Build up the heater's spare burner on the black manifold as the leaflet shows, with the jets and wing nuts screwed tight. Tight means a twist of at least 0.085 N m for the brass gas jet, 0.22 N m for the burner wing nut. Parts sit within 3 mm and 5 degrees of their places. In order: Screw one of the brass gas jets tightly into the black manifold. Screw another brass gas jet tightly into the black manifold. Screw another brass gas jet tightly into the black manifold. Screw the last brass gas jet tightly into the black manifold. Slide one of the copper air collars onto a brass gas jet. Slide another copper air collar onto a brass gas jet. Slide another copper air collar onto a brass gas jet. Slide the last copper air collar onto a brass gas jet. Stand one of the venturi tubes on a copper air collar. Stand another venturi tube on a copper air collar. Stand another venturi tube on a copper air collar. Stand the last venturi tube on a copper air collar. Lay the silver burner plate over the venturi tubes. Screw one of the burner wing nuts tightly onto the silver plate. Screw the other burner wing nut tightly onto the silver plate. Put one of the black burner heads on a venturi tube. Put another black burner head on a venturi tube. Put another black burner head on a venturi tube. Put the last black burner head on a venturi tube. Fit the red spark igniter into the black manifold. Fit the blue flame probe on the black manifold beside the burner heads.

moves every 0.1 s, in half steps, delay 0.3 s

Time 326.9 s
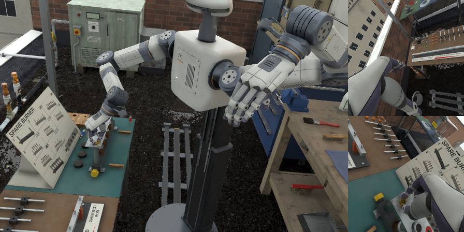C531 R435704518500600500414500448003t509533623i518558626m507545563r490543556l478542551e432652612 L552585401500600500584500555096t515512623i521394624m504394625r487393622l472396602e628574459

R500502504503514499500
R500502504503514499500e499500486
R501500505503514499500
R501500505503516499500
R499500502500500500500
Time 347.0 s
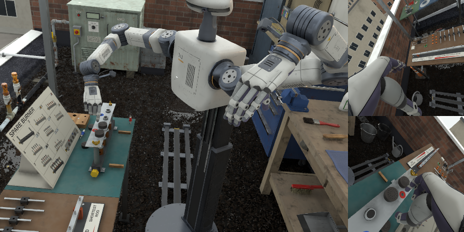C531 R427695556499600500533501406036t515512624i515582625m506543574r490542563l478540557e442626652 L552585401500600500584500555096t515512623i521394624m504394625r487393622l472396602e629574459

R468552507r500499501
R474554508e491514483
R480556507
R484558507
R491562508
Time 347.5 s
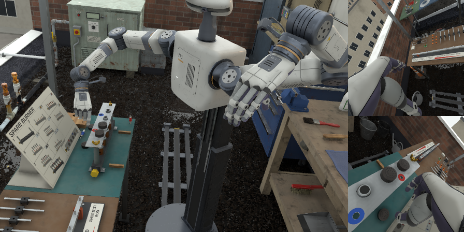C531 R415706558499600500533501406036t515512624i515582625m506543574r490540565l479540559e440631648 L552585401500600500584500555096t515512623i521394624m504394625r487393622l472396602e629574459

R493560508
R496560507
R499560506
R499558506
R500546504500500500500
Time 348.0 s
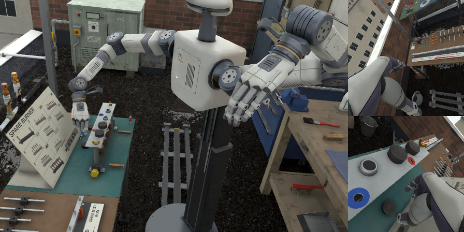C531 R412721560499600500533501406036t515512624i515582625m506543574r490540566l479540559e438637644 L552585401500600500584500555096t515512623i521394624m504394625r487393622l472396602e628574459

R501534503
R501518503
hold
hold
hold
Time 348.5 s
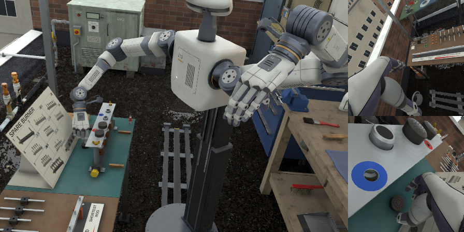C531 R411735562499600500533501406036t515512624i515582625m506543574r490540566l479540559e439644641 L552585401500600500584500555096t515512623i521394624m504394625r487393622l472396602e629574459

R499510497t500503500i500497500
R499520497t500509500i501491500m500500498r500500499l500500499
R501526498t500504500i500496500m500501500r500500501l500499500e496512486
R499526502t500499500i500502500r500500501e497508489
R500522500m500500501l500500501
R500516500
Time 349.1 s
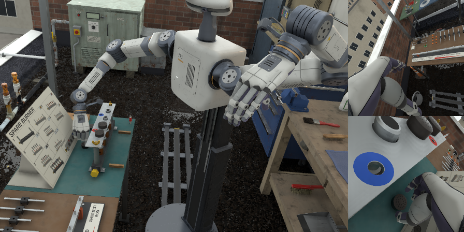C531 R412737561499600500533501406031t515515624i515578625m506543574r490540565l479540559e439645639 L552585401500600500584500555096t515512623i521394624m504394625r487393622l472396602e629574459

R500508500
hold
R500500500
hold
Rt500507500i500494500
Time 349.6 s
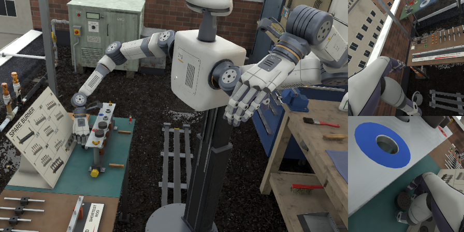C531 R411742561499600500533501406032t515514624i515580625m506543574r490540566l478539560e439647637 L552585401500600500584500555096t515512623i521394624m504394625r487393622l472396602e628574459

Rt500503500i500498500
Rt500508499i500493499m500500499r500500498l501500499
Rt500504500i500495500m500500501r500500499l501500500
hold
Rt500501500m500500501
Rt500508498i501491498m500500497r500500498l500500498
Rt501515497i502485497r500500497
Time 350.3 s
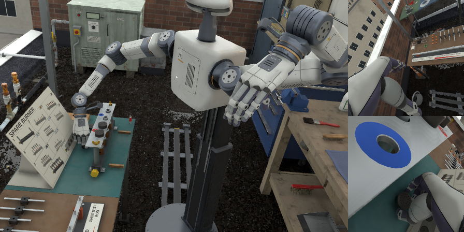C531 R411742561499600500533501406024t515520624i515574625m506543574r490540565l479539559e439647637 L552585401500600500584500555096t515512623i521394624m504394625r487393622l472396602e628574459

R500498500t501516497i502485496m500500497l501500497
R500482500t501517496i502483496m500500497r500500497
R500460500m500500497r500500497l501501498
R501438503m500500497l500500498
R500422507m500500497r500500497l500500498
R500416512
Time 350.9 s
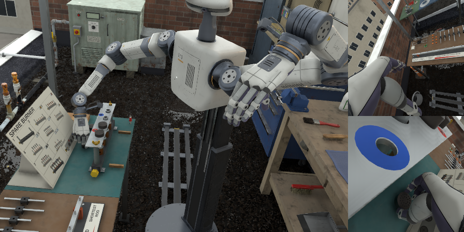C531 R411741562499600500533501406022t515521624i516572625m506543571r490540562l479539556e439647638 L552585401500600500584500555096t515512623i521394624m504394625r487393622l472396602e628574459

R502418513m500500497r500501497l500501498
R504418514
R508418514m500500497l500501498e510454531
R518420513
R530426512t502517497m500501498r500501499l500501499
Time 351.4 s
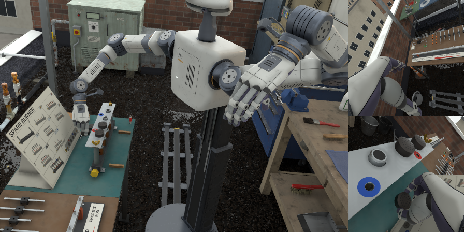C531 R412722564499600500533501406021t515521624i516572625m506543566r490540559l479540553e440637646 L552585401500600500584500555096t515512623i521394624m504394625r487393622l472396602e628574459

R547438515
R560450516
R571470518m500501500r499502499
R572490516
R562504513500500500500
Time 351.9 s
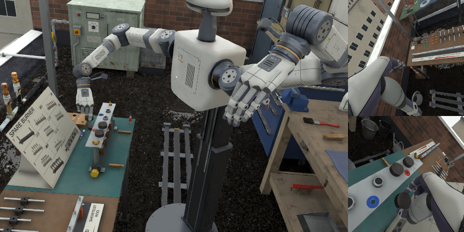C531 R418702567499600500533501406022t515521624i516572625m506544563r490541557l478541551e445626655 L552585401500600500584500555096t515512623i521394624m504394625r487393622l472396602e629574459

R546506508
R523504504
R507502500
hold
hold
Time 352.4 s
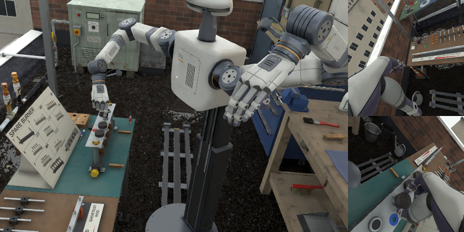C531 R434699571498600500533501406022t516521624i516572625m506545563r490543556l478542551e451621663 L552585401500600500584500555096t515512623i521394624m504394625r487393622l472396602e629574459

hold
R502504501
R502508501
R500510500
R500510500
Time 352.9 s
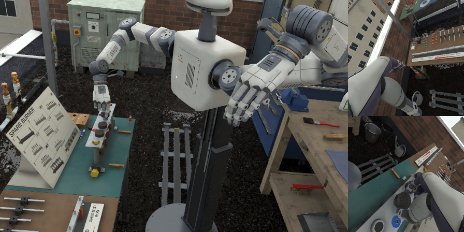C531 R435700571499600500533501406022t516521624i516572625m506545563r490543556l478542551e452621663 L552585401500600500584500555096t515512623i521394624m504394625r487393622l472396602e629574459

R500510500
R500508500
R500508500
R500508500
R500508500
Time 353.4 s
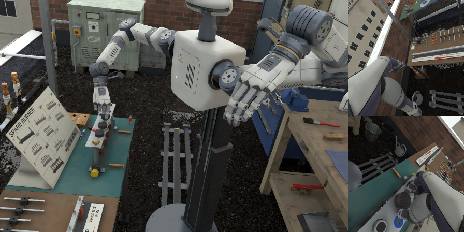C531 R435703571499600500533501406022t516521624i516572625m506545563r490543556l478542551e451622663 L552585401500600500584500555096t515512623i521394624m504394625r487393622l472396602e629574459

R500508500
R500506500
hold
R500500500
hold
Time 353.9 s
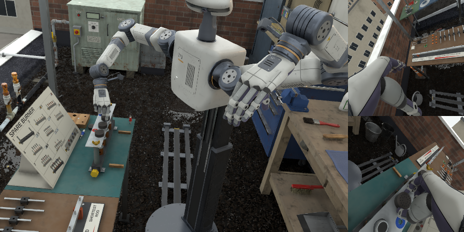C531 R435705571499600500533501406022t516521624i516572625m506545563r490543556l478542551e451622662 L552585401500600500584500555096t515512623i521394624m504394625r487393622l472396602e629574459

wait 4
Rt501511498i501489498
R499498502t500503500i500497500
R499496502t500498500i500501500
R500490500t500496500i500503500
R501472498t500493500i500506500m500500501r500499501l500500501
R495456504t500492500i500509500m500499505r500498504l501498503
R471452523500504500500t500495500i500506500m500498507r500499503l501497504
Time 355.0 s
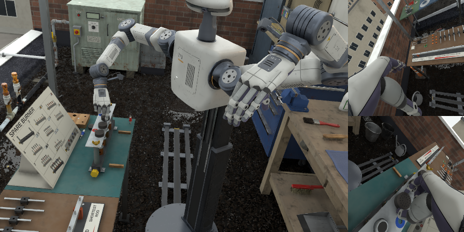C531 R435704571499600500533501406025t515519625i515574625m506545563r490543556l478542551e451622662 L552585401500600500584500555096t515512623i521394624m504394625r487393622l472396602e629574459

R443464543500508500500m500498508r500499506l500499503
R428502558501510498500m500500506l501498503
R425540563501510498500r500500504l501499503
R435572562500508500500m500501502r500500502
R448584558500508500500r500500502
